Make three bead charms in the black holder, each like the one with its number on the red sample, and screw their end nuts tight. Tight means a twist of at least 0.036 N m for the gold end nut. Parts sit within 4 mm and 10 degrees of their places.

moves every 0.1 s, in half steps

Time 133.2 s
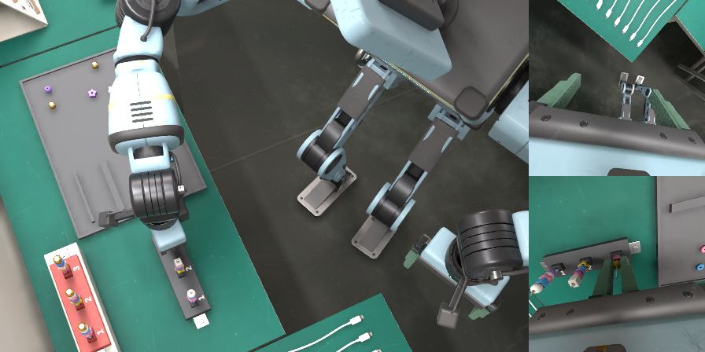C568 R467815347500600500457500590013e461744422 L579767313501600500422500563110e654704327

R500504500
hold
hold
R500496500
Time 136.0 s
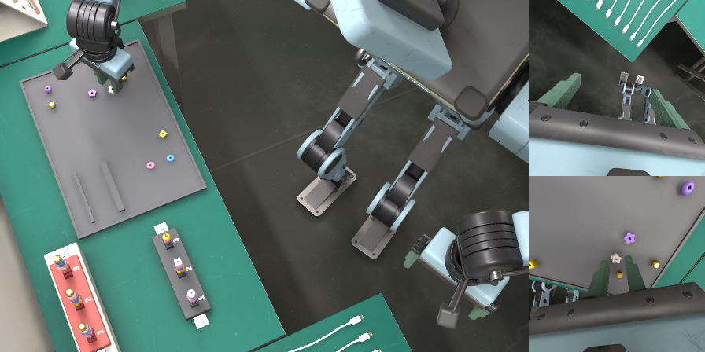C568 R434820429500600500416500554026e455753502 L579767313501600500422500563110e654704327

R500510500
R500518500
R500522500
R500520500500500500497
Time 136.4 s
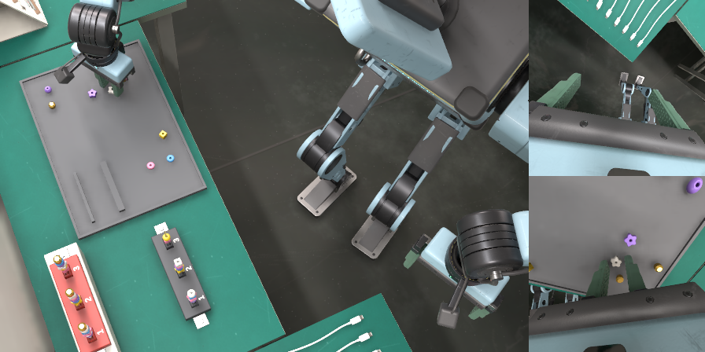C568 R434824429500600500416500554026e455754502 L579767313501600500422500563110e654704327

R500512500
R500506498
hold
R500502500
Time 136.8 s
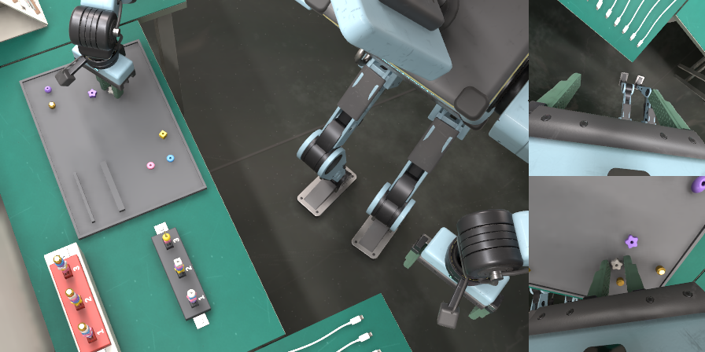C568 R434826429500600500416500554023e454754501 L579767313501600500422500563110e654704327

R500500500500500500497
hold
R500500500500500500497
hold
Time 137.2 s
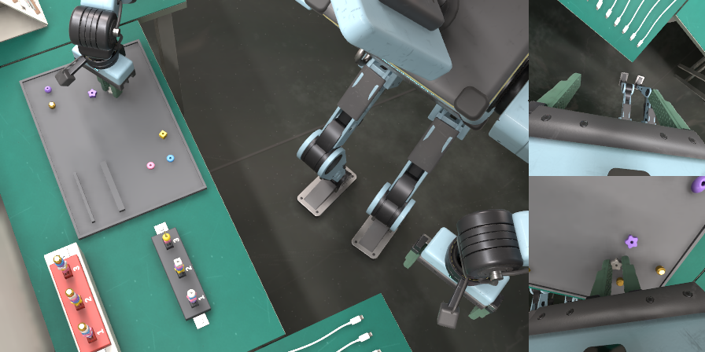C568 R434826429500600500416500554017e454754501 L579767313501600500422500563110e654704327

R500500500500500500497
hold
R500496500
R500480500
R501462494
R512454470500504500500
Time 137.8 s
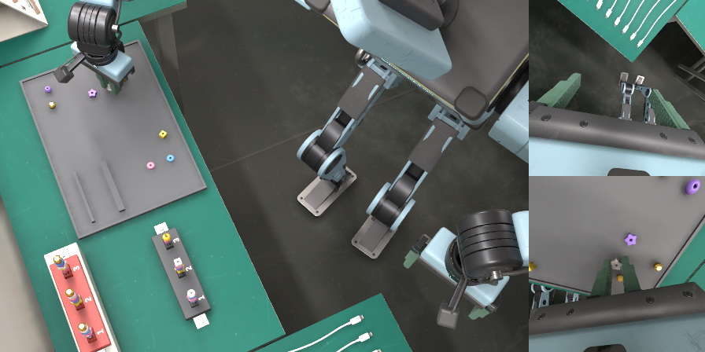C568 R434823429500600500416500554017e454753502 L579767313501600500422500563110e654704327

R523452440500510500500
R532464421500514500500e479464433
R536474412500516500500e478466421
R537478410500518500500e482472415
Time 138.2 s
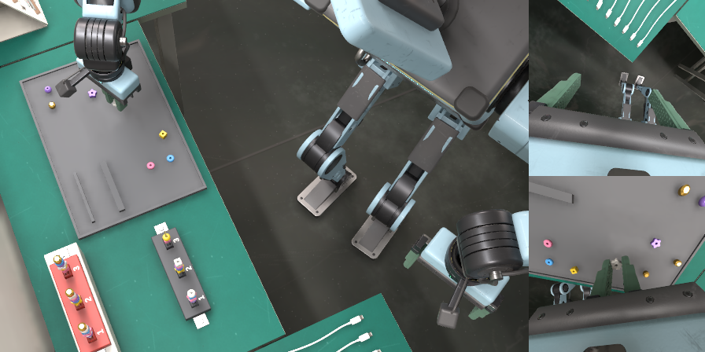C568 R441813413500600500422500562017e450747488 L579767313501600500422501563110e654704327

R537480410500520498500e487474412
R535478408498522500500
R535480408500522500500
R537480408500522500500
